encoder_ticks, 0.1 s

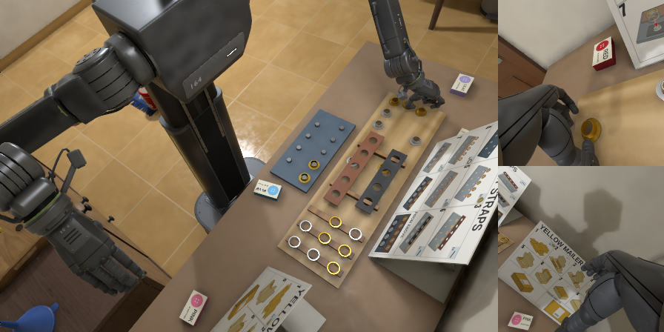R joints -66 66 95 135 88 -81 22, 329 -410 1195, 0 0 -100, 100 0 0, 81, tips 13 -10 103, 18 89 104, 3 90 105, -11 90 102, -24 88 86. L joints 57 67 -104 86 21 -41 104, 469 459 807, 0 0 -100, -82 -57 0, 27, tips 13 -12 91, 13 -66 92, 5 -37 62, -8 -34 55, -18 -33 50. Torso joints 819. Base. Camera 653 -321 1690, -46 28 -84, 72 67 -17
1292,2805,3125,3585,3054,1128,2298,81,13,-10,103,18,89,104,3,90,105,-11,90,102,-24,88,86,2691,2809,870,3032,2286,1587,3227,27,13,-12,91,13,-66,92,5,-37,62,-8,-34,55,-18,-33,50,819,0,0,2048

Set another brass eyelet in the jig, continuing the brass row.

1292,2805,3125,3585,3054,1128,2298,81,13,-10,103,18,89,104,3,90,105,-11,90,102,-24,88,86,2662,2780,874,2987,2262,1608,3254,20,14,-17,91,13,-61,92,5,-37,62,-8,-33,55,-18,-33,50,819,0,0,2048
